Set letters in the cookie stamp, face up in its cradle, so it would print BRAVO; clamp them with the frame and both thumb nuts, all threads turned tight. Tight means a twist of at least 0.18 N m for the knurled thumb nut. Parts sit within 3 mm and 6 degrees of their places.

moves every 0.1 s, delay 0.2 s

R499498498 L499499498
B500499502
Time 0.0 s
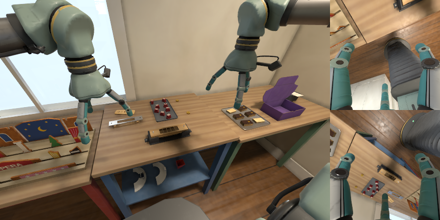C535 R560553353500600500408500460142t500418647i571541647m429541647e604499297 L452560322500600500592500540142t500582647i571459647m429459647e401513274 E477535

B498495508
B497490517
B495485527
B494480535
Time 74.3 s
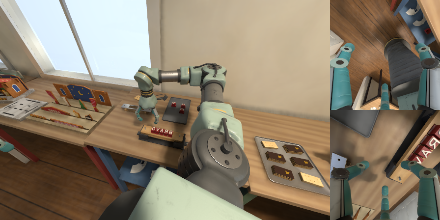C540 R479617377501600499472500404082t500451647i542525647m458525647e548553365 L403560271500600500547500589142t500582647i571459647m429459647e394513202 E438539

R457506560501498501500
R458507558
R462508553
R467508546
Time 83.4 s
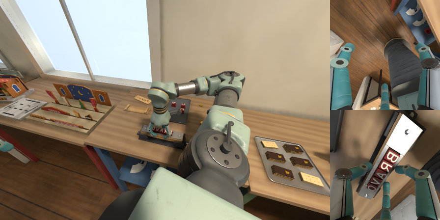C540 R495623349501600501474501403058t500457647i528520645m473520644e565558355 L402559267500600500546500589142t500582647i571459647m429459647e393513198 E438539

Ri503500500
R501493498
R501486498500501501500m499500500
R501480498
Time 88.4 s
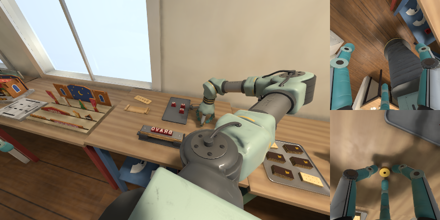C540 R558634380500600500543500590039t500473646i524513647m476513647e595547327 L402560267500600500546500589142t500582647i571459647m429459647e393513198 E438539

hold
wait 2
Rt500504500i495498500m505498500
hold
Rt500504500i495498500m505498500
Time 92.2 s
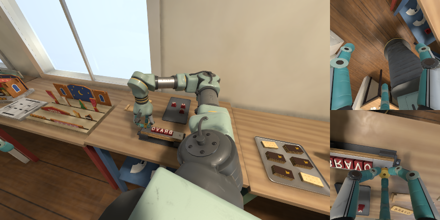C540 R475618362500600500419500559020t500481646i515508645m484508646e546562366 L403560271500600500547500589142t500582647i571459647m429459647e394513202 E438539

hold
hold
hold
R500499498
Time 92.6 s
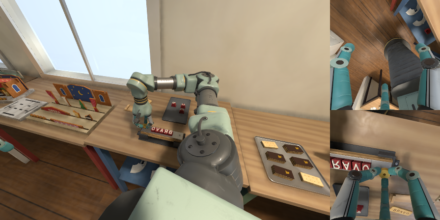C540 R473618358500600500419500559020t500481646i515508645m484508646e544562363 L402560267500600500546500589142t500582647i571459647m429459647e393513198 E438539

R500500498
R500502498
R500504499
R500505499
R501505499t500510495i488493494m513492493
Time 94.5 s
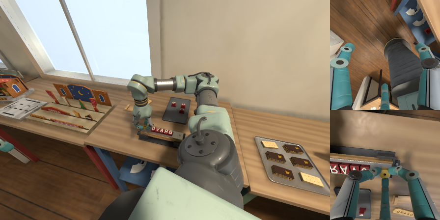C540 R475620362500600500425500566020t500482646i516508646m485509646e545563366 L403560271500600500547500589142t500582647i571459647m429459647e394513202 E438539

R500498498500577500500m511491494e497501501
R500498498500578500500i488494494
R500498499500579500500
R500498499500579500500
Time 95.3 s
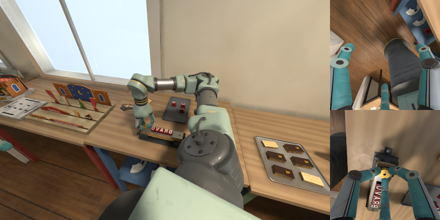C540 R473619358500600499560501580020t500481646i515508646m484509646e544563363 L402559267500600500546500589142t500582647i571459647m429459647e393512198 E438539

R500498499500579500500
R500499499501579500500
R500498499501579500500
R500498499500579500500i489494494
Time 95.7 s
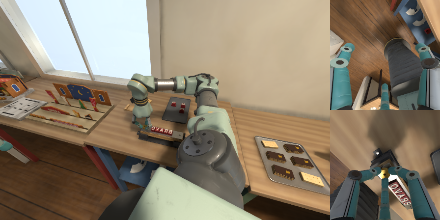C540 R473619358500600499599501511020t500481646i515508646m484509646e544565362 L402559267500600500546500589142t500582647i571459647m429459647e393512198 E438539

R500498499500579500500
R500499499500580500500t500508496
R500498499500580500500
R500498499500580500500e495515498
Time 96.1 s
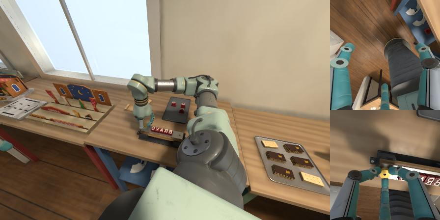C540 R473619358500600500576500435020t500482646i515509646m484509646e544566362 L402559267500600500546500589142t500582647i571459647m429459647e393512198 E438539

R500498500500579500500
R500499500500579500500t500509496i487494494m512490493
R500499499501579500500t500510496i486494493
R500498499501579500500
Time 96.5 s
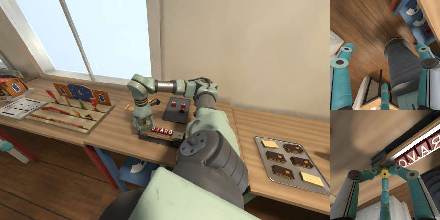C540 R473620358500600500504500400020t500481645i516508646m485509646e543570362 L402559267500600500546500589142t500582647i571459647m429459647e393512198 E438539

R500498499500579500500
R501498499500579500500i487494494m511491494e495511499
R501499499500579500500
R501498499500579500500
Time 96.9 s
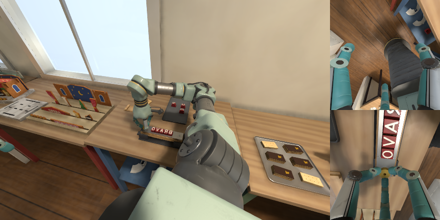C539 R475619362500600500429500430020t500481646i516509646m485509646e544574365 L403559271500600500547500588142t500582647i571459647m429459647e394512203 E438539

R501499499500569500500t500508496i488494494m510492494
R501498499500548500500i489495495
Rm509492494
hold
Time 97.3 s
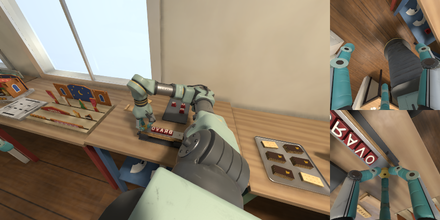C540 R475620362500600500400500503020t500481646i516508646m485509646e543578364 L403560271500600500547500589142t500582647i571459647m429459647e394513202 E438539

Rt500509496i488494494m510491494
Rt500510496i487494494m511491494
Ri487494493m512491493
Rt500506498i493496497m507495497
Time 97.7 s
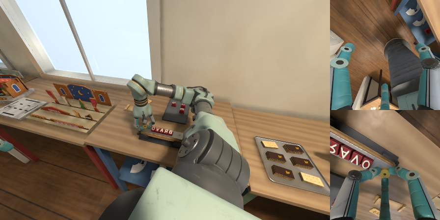C540 R475620361500600500403500525020t500481646i516508646m485509646e543580364 L403560271500600500547500589142t500582647i571459647m429459647e394513202 E438539

Rt500501500i499500500m501499500
R501498499500496500500t500499500i501501500m499501500
R501498499500488500500t500497500i502501500m498501500
R501498499500475500500t500496499i503501499m497501499
R500498499500457500500
R500498498500442500500t500499500i502501500
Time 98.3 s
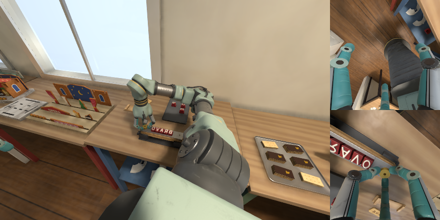C540 R475620362500600500402500522024t500479646i517510646m483510646e543579364 L403560271500600500547500589142t500582647i571459647m429459647e394513202 E438539

R500499498500432500500i502501500m498501500
R501499498500428500500t500500501i502502501m498501501
R501499498500426500500t500499501m498501501
R501498499500425500500
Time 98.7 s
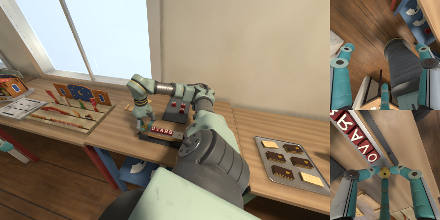C540 R475620362500600500404500472030t500477646i520511646m481511646e543576365 L403560271500600500547500589142t500582647i571459647m429459647e394513202 E438539

R501498499500425500500t500499500m499501500
R501498499500425500500
R501499499500426500500
R501499499500426500500
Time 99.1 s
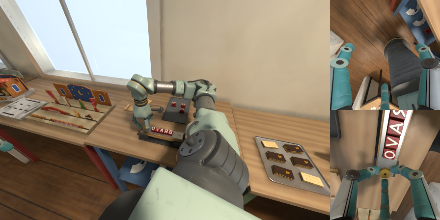C540 R475620362500600500451500413033t500476647i521512647m479512646e544571365 L403560271500600500547500589142t500582647i571459647m429459647e394513202 E438539

R501499498500426500500
R500498498500426500500
R500498498500425500500
R500498499500425500500
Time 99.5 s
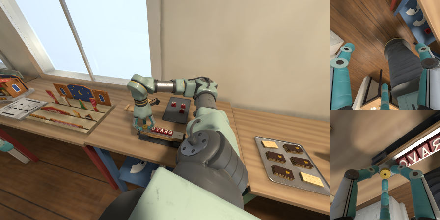C540 R475620362500600500526500403033t500475646i521512647m478512646e545568366 L403560271500600500547500589142t500582647i571459647m429459647e394513202 E438539

R501498499500425500500
R501498499500426500500
R501499499500426500500
R501499499500426500500
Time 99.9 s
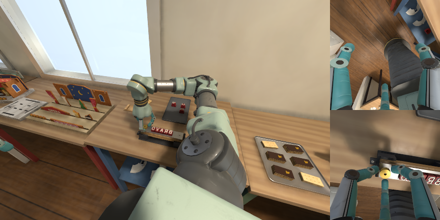C540 R475620361500600500586500450033t500475646i521512647m478512646e545566366 L403560271500600500547500589142t500582647i571459647m429459647e394513202 E438539

R500498499499425500500
R500498498499425500500
R500498498500425500500
R501499498500425500500
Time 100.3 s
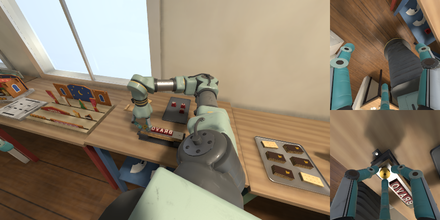C540 R475620362500600500597500524033t500475646i521512647m478512646e545565366 L403560271500600500547500589142t500582647i571459647m429459647e394513202 E438539

R501499499500425500500
R501499499500426500500
R500498499500426500500
R500498499500426500500
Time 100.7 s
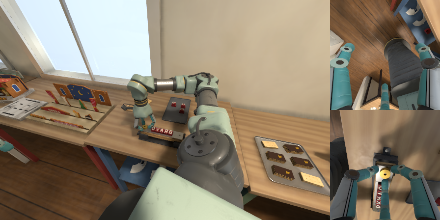C540 R475620361500600500552500585033t500475646i521512647m478512646e545564366 L403560271500600500547500589142t500582647i571459647m429459647e394513202 E438539

R500498499500425500500
R501498499500435500500
R501498499500455500500
hold
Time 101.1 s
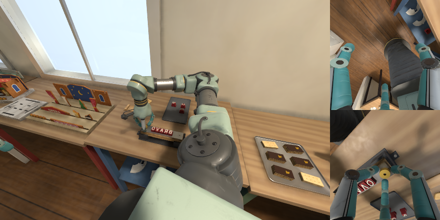C540 R475620361500600500477500597033t500475646i521512647m478512646e545563366 L403560271500600500547500589142t500582647i571459647m429459647e394513202 E438539

hold
hold
R500499498
hold
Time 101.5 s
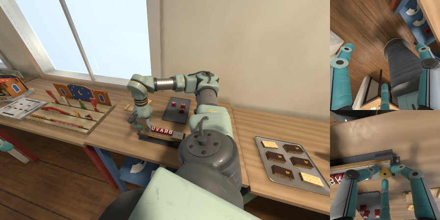C540 R475620362500600500442500582033t500475646i521512647m478512646e545562366 L403560271500600500547500589142t500582647i571459647m429459647e394513202 E438539

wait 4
Rt500505500i496498500m504498500
R501499498500502500500
R501499498500509500500t500505500i495498500
R501499498500518500500t500501500i498499500m501499500
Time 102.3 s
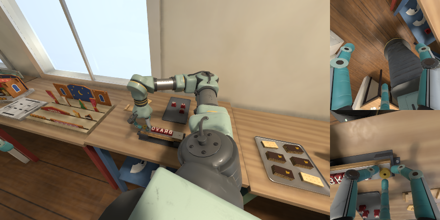C540 R475620361500600500442500581032t500476646i521512647m479512646e545562366 L403560271500600500547500589142t500582647i571459647m429459647e394513202 E438539

R500499499500536500500t500505498i493496497m507496497
R500499499500552500500t500510495i487492492m513492493
R500499499500565500500t500511495i485492492m514492493
R501498498500571500500t500507497i489496495m510494495
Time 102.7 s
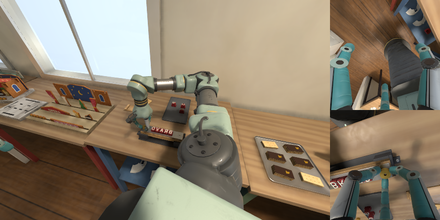C540 R475620361500600500454500589024t500481646i517509647m482510646e545562366 L403560271500600500547500589142t500582647i571459647m429459647e394513202 E438539

R501498498501574500500t500507497m509493495
R501498498501575500500i488497495
R501498498500575500500
R501498498500574500500t500508497i487496494m510492495
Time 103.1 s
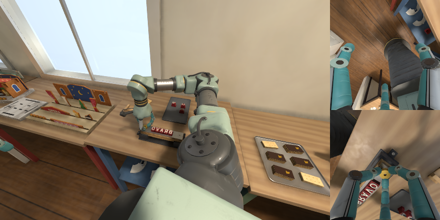C540 R475620361500600499522500598021t500482645i517508646m484510645e545563366 L403560271500600500547500589142t500582647i571459647m429459647e394513202 E438539

R501498499500574500500t500507497i488496495m509493495
R500498499501574500500
R500498499501575500500i488497495
R500498498501575500500i489497495
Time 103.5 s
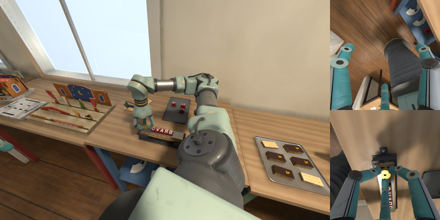C540 R475620361500600499584500554021t500482646i516508646m484510646e545565366 L403560271500600500547500589142t500582647i571459647m429459647e394513202 E438539

R500498498500575500500
R500498498500574500500
R501498499500574500500
R501498499500575500500
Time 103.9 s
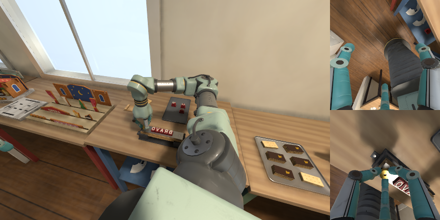C540 R475621361500600500598500480021t500482646i516509646m483510646e545566366 L403560271500600500547500589142t500582647i571459647m429459647e394513202 E438539

R501498499501575500500
R500498498501575500500
R500498498501574500500
R500498499500574500500
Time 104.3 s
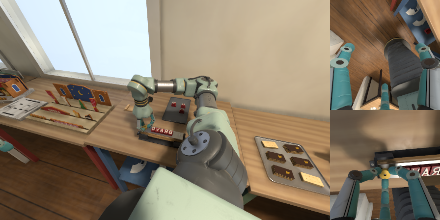C540 R475621361500600500556500417021t500482646i516509646m483510646e545568365 L403560271500600500547500589142t500582647i571459647m429459647e394513202 E438539

R500498499500574500500i488496495
R500498499500575500500i489497495
R500498499500575500500t500508497i487496494m510492495
R500498499500575500500t500509496i485495493m512491494
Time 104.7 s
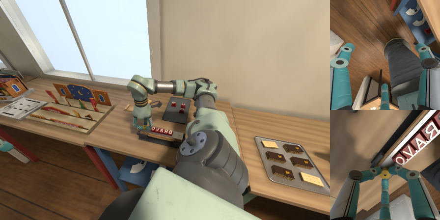C540 R473620358500600500483500402021t500482646i516509646m484510645e543570362 L402559267500600500546500589142t500582647i571459647m429459647e393513198 E438539

R500498499501575500500t500510495i484494492m513491493
R500498499501575500500
R500498499501574500500t500510496i485495493m512491494
R500498499500571500500m511491494
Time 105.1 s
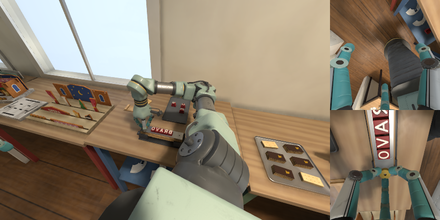C540 R473620358500600500418500442021t500482646i516509646m484510645e542573361 L402559267500600500546500589142t500582647i571459647m429459647e393513198 E438539

R500498499500553500500
R500498499500532500500
Rt500509496i487496494m510493494
Rt500508496i488497494m510493495
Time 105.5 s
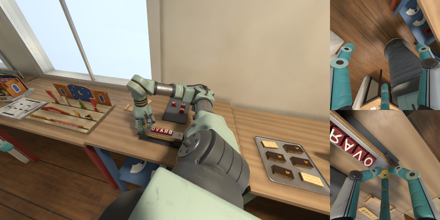C540 R473620358501600500401501512021t500482646i516508646m484509646e541578361 L402559267500600500546500589142t500582647i571459647m429459647e393513198 E438539

Ri488497495m509493495
hold
R501498499t500506497i491498496m507495496
Rt500502499i497499499m502498499
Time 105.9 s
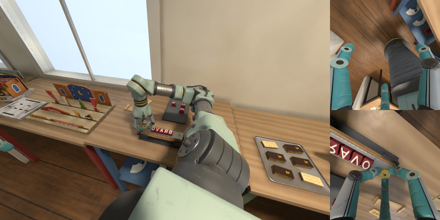C540 R473620358501600500403501524021t500482646i516509646m484509646e541578361 L402559267500600500546500589142t500582647i571459647m429459647e393513198 E438539

R501498499500498500500t500499500i501500500m499500500
R501497499500491500500t500498500i502501500m498501500
R501497499500482500500t500497500i503502500m497502500
R501498499500464500500t500497500
R501498498500447500500
R501499498500435500500t500498500i502501500m499501500
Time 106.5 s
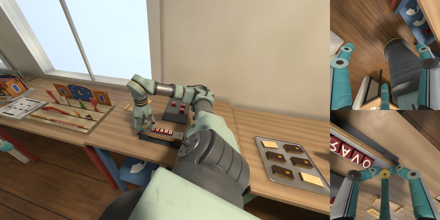C540 R475620361501600500402501518026t500479646i518510646m482510646e543578364 L403560271500600500547500589142t500582647i571459647m429459647e394513202 E438539

R501498498500429501500i502502500m499501500
R500499499500426501500m498501500
R501498499500425500500t500499500
R501498499500425500500
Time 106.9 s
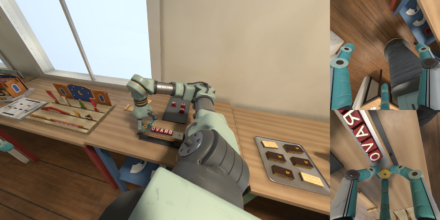C540 R475620361501600500408500460031t500476646i521511646m480512646e544574365 L403560271500600500547500589142t500582647i571459647m429459647e394513202 E438539

R501498499500425500500
R501498499500426500500
R500499498500425500500
R500499498500425500500
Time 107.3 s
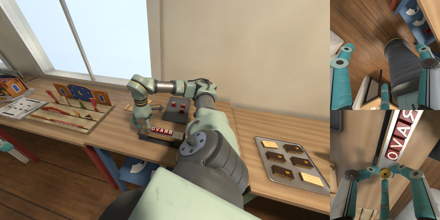C540 R475620361500600500463500407034t500475646i522512646m478512646e544570365 L403560271500600500547500589142t500582647i571459647m429459647e394513202 E438539

R500499498500425500500
R501498499500425500500
R501498499500425500500
R501498499500425500500
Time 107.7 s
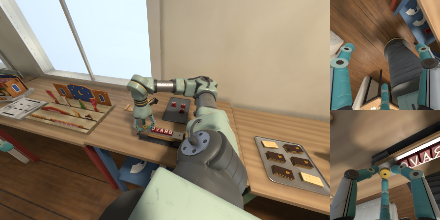C540 R475620361500600500539500408034t500475646i522512646m478512646e545568366 L403560271500600500547500589142t500582647i571459647m429459647e394513202 E438539

R501498499500425500500
R500498499500426501500
R501499498500426500500
R500499498500425500500
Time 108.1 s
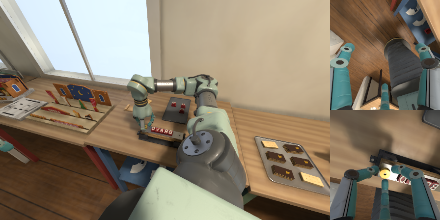C540 R475620361500600500593500462034t500475646i522512646m478512646e545566366 L403560271500600500547500589142t500582647i571459647m429459647e394513202 E438539

R501499498500425500500
R500498499500425500500
R501498499500425500500
R500498499500425500500
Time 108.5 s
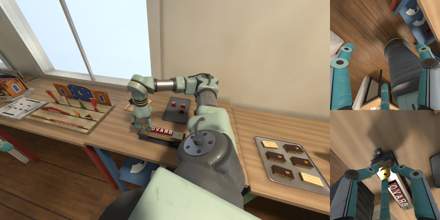C540 R475620361500600500593500538034t500475646i522512646m478512646e545564366 L403560271500600500547500589142t500582647i571459647m429459647e394513202 E438539

R501499499500425500500
R500499499500425500500
R501499499500425500500
R501498499500425500500
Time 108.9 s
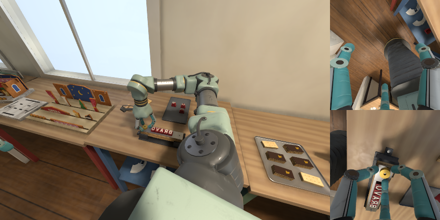C540 R475620361500600500539500592034t500475646i522512646m478512646e545563366 L403560271500600500547500589142t500582647i571459647m429459647e394513202 E438539

R501498499500429500500
R500498498500447500500
R500498498500468500500
hold
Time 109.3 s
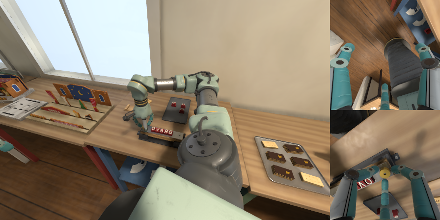C540 R475620361500600500463500593034t500475646i522512646m478512646e545562366 L403560271500600500547500589142t500582647i571459647m429459647e394513202 E438539

hold
hold
hold
R501499499t500503500i497498500m502499500
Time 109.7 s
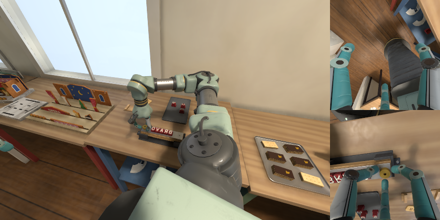C540 R475620361500600500439500579034t500475646i522512646m478512646e545562366 L403560271500600500547500589142t500582647i571459647m429459647e394513202 E438539

R501499499500502500500t500504500i496498500m503498500
R501500499500509500500
R501499499500519500500t500504500i496498500m503498500
R500499499500536500500m503498500
R500499499500553500500t500501500i498499499m501500500
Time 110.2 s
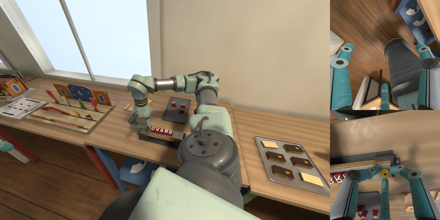C540 R475620361500600500441500580028t500479646i518511646m481511646e545562366 L403560271500600500547500589142t500582647i571459647m429459647e394513202 E438539

R500499499500565500500t500504498i492496496m506497497
R500499499500571500500t500505498m507496497
R501498499501574500500t500507497i491496496m508495496
R501498499501575500500t500508496i489495495m509494495
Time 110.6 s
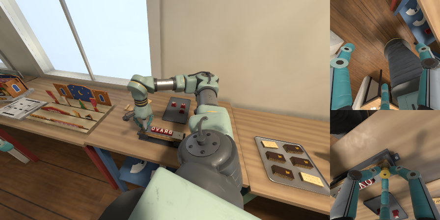C540 R475621361500600499481501598023t500481646i517509646m483510646e545563366 L403560271500600500547500589142t500582647i571459647m429459647e394513202 E438539

R501498499501575500500t500510495i487494493m511493494
R501498498500575500500t500511495i486493493m512492493
R500498498500575500500t500508496i488495494m509493495
R500498498500575500500
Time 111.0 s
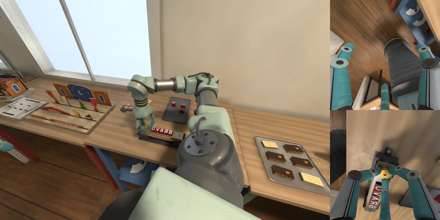C540 R475621361500600500555500584021t500482645i516508645m484510645e545564366 L403560271500600500547500589142t500582647i571459647m429459647e394513202 E438539

R500498498500575500500
R500497498500575500500m510493495
R500498498500575500500
R500498499500575500500
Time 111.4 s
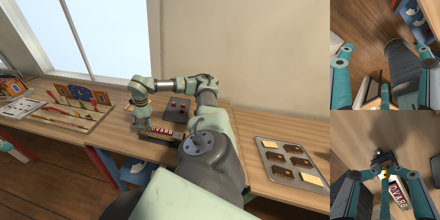C540 R475621361500600500598500521020t500482645i516509645m484510645e545565366 L403560271500600500547500589142t500582647i571459647m429459647e394513202 E438539

R501498499501575500500
R501497499501575500500
R501497499501575500500
R500498499500575500500t500510496i486493493m512491493
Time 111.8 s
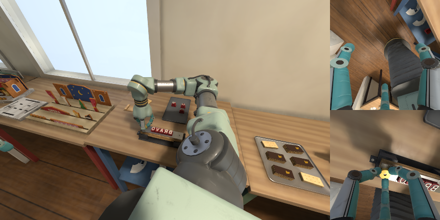C540 R475621361500600500584500446021t500482645i516509645m484510645e545567366 L403560271500600500547500589142t500582647i571459647m429459647e394513202 E438539

R500498499500575500500t500508496i488494494m510492494
R500498499500575500500
R500498499500575500500
R500498499500575500500t500510496i486493493m512491493
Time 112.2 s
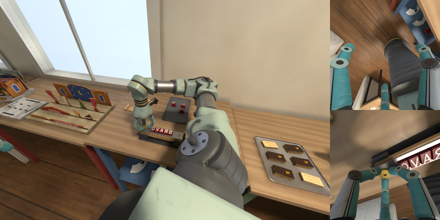C540 R475621361500600500522500402020t500482645i516509645m484510645e545569365 L403560271500600500546500589142t500582647i571459647m429459647e394513202 E438539

R500498499501575500500t500511495i484492492m513490492
R500498499501575500500t500513494i482491490m515489491
R500497499501575500500
R500497499500575500500i482492490
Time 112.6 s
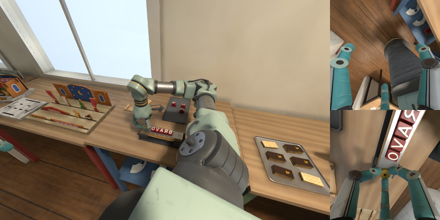C540 R473621358500600500447500415020t500482645i516509645m485509645e543571362 L402559267500600500546500589142t500582647i571459647m429459647e393513198 E438539

R501497499500575500500
R501498499500571500500
R501498498500553500500
R500498498500532500500t500511495i485494493m511491494
